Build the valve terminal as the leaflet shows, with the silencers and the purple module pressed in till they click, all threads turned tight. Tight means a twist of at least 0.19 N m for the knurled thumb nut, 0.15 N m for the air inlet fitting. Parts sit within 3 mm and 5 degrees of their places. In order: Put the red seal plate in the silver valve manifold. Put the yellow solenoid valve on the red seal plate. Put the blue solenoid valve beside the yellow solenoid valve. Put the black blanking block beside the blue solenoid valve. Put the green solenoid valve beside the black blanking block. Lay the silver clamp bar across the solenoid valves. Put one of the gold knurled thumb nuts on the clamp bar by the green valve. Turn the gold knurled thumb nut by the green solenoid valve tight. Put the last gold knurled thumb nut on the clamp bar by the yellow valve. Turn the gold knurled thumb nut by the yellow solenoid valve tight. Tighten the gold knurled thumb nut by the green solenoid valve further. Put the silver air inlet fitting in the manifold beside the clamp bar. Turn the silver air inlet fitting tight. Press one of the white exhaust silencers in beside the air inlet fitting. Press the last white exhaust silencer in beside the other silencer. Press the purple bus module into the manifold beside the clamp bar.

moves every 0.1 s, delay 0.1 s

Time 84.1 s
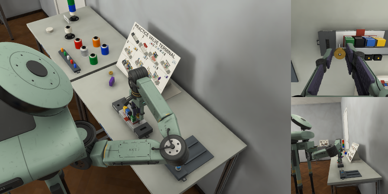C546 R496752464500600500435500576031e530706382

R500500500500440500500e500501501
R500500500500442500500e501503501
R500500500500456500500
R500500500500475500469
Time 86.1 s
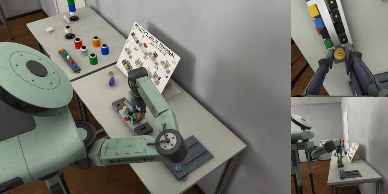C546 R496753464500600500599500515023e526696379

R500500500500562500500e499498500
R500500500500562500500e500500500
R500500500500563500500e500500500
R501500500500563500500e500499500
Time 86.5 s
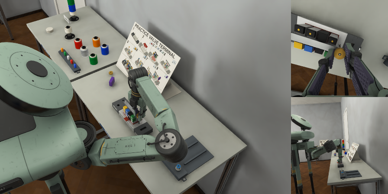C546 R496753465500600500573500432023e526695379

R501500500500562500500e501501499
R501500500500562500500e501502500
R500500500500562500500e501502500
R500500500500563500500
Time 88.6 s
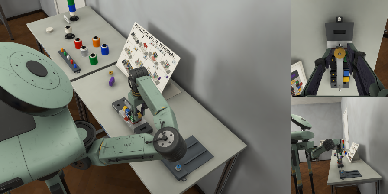C546 R496752465500600500417500443034e524692379

hold
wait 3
R500501500
hold
hold
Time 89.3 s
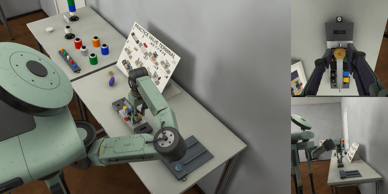C546 R496753465500600500417500443034e524692379

hold
R497487505500497500500
R494476514500491500507
R486478532500479500500
R479488548500468500500
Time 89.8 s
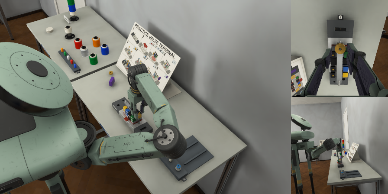C546 R495748467500600500421500439035e524690382

R476496554500459500500e503509568
R475499554500453500500e500515568
R476500551501451500500e496517562
R478500549501450500500e492516557
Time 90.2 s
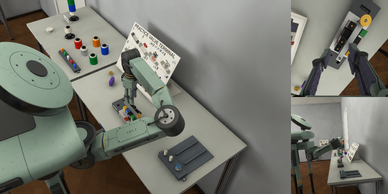C546 R486745488499600499465499406041e525693408

R479500548501448500500e488516555
R480501546501448500500
R479501546501446500500
R480501545501447500500
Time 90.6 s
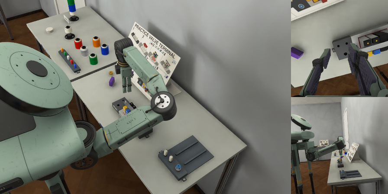C546 R477744508499600499537499407041e521699431

R480501546501447500500
R480501545501448500500
R480502546502448500500
R479503548502448500500
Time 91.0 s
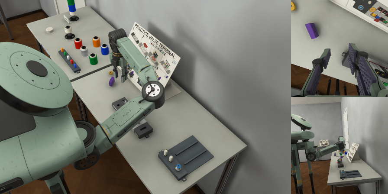C546 R469745527499600498591500458041e510703450

R479506548501450500500
R478509550501451500500
R477516553502453500500
R477523552502459500500
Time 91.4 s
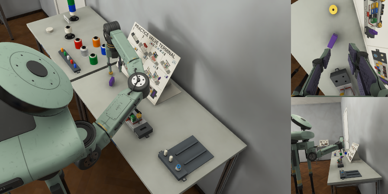C546 R460747547499600498596501529041e494706466

R481533544502469499500
R486539535502478499500
R493537521501488499500
R497530510501495500500
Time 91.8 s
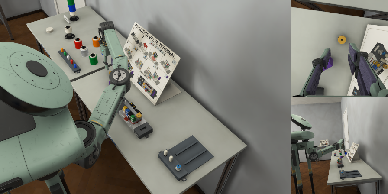C546 R451759565500600499572501569041e473712479

R500517503
hold
R501500500
hold
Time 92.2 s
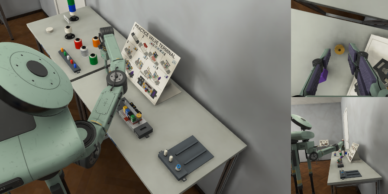C546 R451767567500600499569501573041e471716480

R501501500
R500507500
R499513500500500500490
R499514501
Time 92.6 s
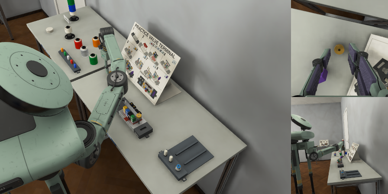C546 R451768567500600500569500572041e471717480

R500511501
R500506500
hold
hold
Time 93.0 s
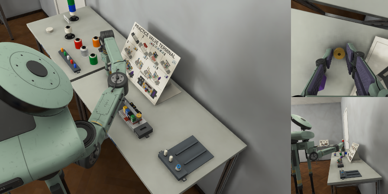C546 R451772567500600500569500572031e472719480

R500500500500500500469
hold
hold
hold
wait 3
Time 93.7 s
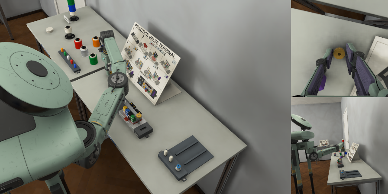C546 R451772567500600500569500572028e472719480

hold
hold
hold
hold
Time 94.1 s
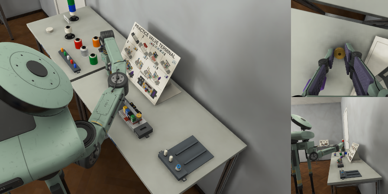C546 R451772567500600500569500572023e472719480

hold
R500485499
R501470496500498500500
R505455486500491500500
R510451475500483500500
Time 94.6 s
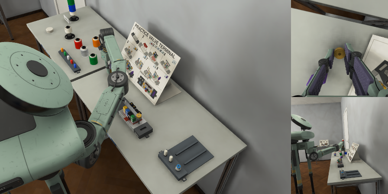C546 R451767567500600500568500573023e472716480

R514455465500472500500
R516464457499463500500
R517474454499456500500e545485470
R517482455499452500500e540487470
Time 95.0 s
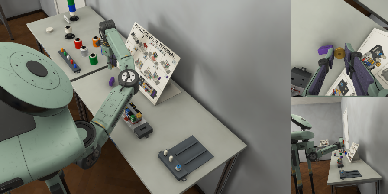C546 R455749554500600501537499593023e487707471

R516487457498450500500e536493469
R516490458498449500500e531488469
R516492459498449500500e529490468
R516494459499448500500e528497469
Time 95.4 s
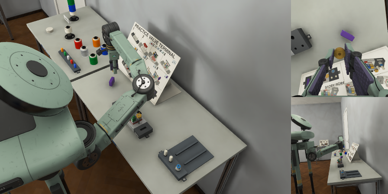C546 R462742536500600501469499595023e503702457

R515496460499448501500e525494467
R515497460498448500500e524495466
R516498458499448500500e523499466
R516499457499449500500e522498462
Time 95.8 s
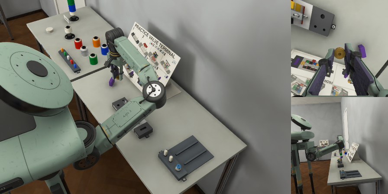C546 R468740519500600501413500549023e514700443

R518500453499450500500e522502459
R517500452499453500500e522512461
R516505456499462501500e520518464
R514510462499471500500
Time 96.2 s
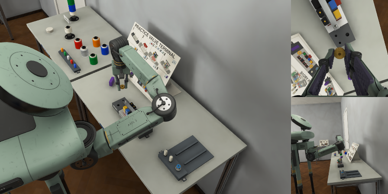C546 R475740500500600501402501481023e523702427

R509517477499483500500
R503520491
R500515499
R500506500
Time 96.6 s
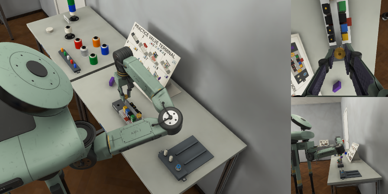C546 R478746489500600501411500455023e528709417

hold
hold
hold
R500501500
R500503500
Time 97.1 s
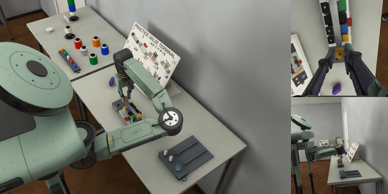C546 R479747489500600500411500455023e528709417

R501504499
R501505499
R500505500
R500505501
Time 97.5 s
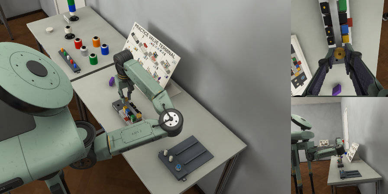C546 R479749489500600500411500455023e529710417

R500505500
R500505500
R500504500
R500504500
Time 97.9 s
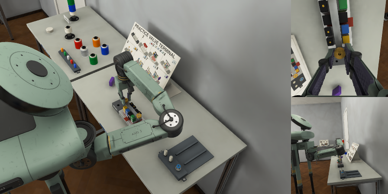C546 R479751489500600500411500455023e529711417

hold
hold
R501502499499525500500
R501502499500550500500
R501502499500562500500
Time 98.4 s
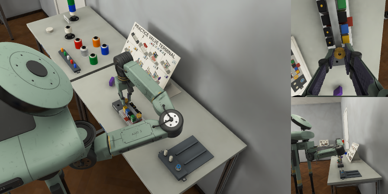C546 R479752489500600500406500465023e529711417

R501501499499563500500
R501501499499563500500
R501501499500563500500
R500501499500563500500
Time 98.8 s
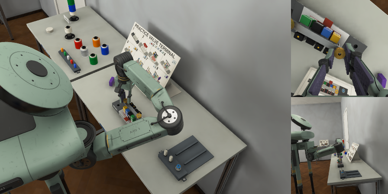C546 R479752489500600500414500550023e528703414

R500501499500563500500
R500501499500563500500e497491497
R500501499500563500500e499497499
R500501499500564500500e501502500
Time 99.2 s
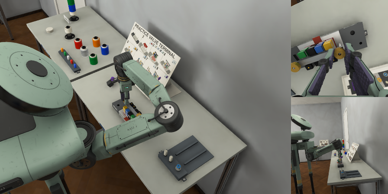C546 R479752489500600500485500599023e526695412

R500501499500563500500e501503501
R500501499500562500500e501502500
R500501499500562500500e500501500
R500501500500563500500e499498500
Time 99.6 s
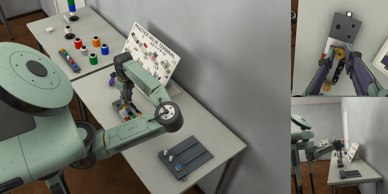C546 R478752489500600500568500573023e526696412

R500501500500564500500e500500500
R500501500500563500500e500499499
R500501500500562500500e502504500
R500501500500562500500e500499499
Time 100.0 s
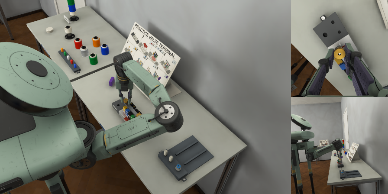C546 R478752489500600500600500491023e526695412

R500501500500562500500e501502500
R501501500500563500500e499498499
R501501500500563500500e501502500
R501501500500562500500e499497499
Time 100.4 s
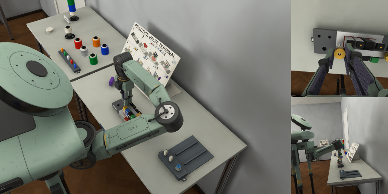C546 R478752489500600500556500417023e526695412

R501501500500564500500e501502500
R501501500500562500500e499497499
R501501500500558500500
R501501500500538500500
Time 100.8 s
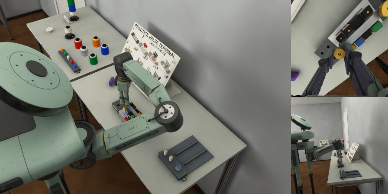C546 R478752489500600500471500404023e525695412

hold
R501501500500502500500
hold
R501501500500496500510
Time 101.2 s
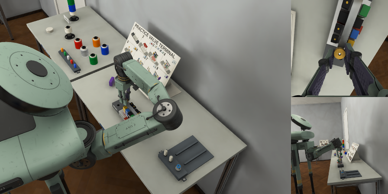C546 R478752489500600500441500420023e524691411

R501501499500476500508e505513502
R501501500500454500500
R499501500500443500500
R499500500500441500500
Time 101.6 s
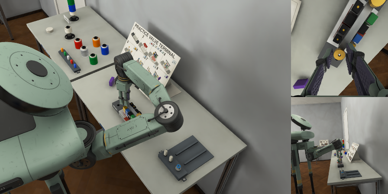C546 R479752489500600500470500405031e526696412

R499500500500439500500e506524507
R500500500500439500500
R500501500500439500500e502513505
R500500500500439500500e500503502
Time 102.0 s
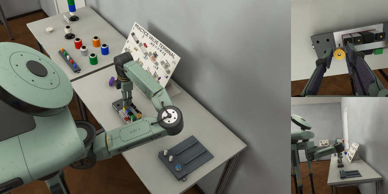C546 R479752489500600500551500414031e528705415

R500500500500439500500
R500500500500440500500e500498499
R500500500500441500500
R500500499500440500500e499494498
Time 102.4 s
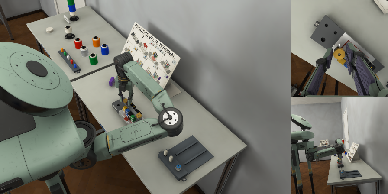C546 R479752489500600500599500484031e528707415

R499500500500439500500
R500500500500441500500e500497498
R500500500500440501500e500499499
R501500499500439500500e500499499
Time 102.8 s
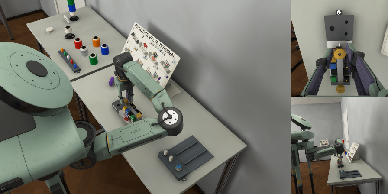C546 R478752489500600500577500564031e528706415

R500500500500439500500e500499499
R500500500500440500500
R500500500500439500500e500500500
R500500500500440500500e500500500
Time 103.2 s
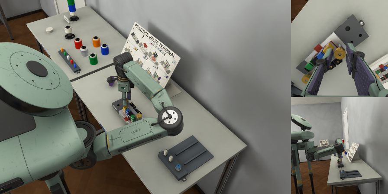C546 R479752489500600500502500600031e528706415

R500500500500439500500e500498499
R500500500500440500500e500499499
R501500500500440500500e500500500
R500500500500440500500e500498499
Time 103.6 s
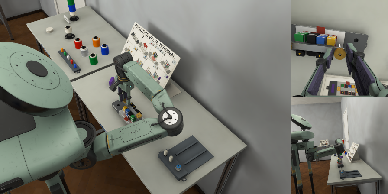C546 R479752489500600500425500566031e528706415

R500500501500440500500
R500500500500443500500e501510504
R500501500500457500500
R500500500500477500469
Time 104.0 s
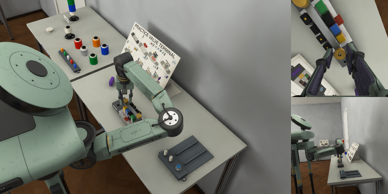C546 R479752489500600500401500487031e529708415

R500500500500512500500
R500500500500543500500
R500500500500560500500
R500500500500563500500
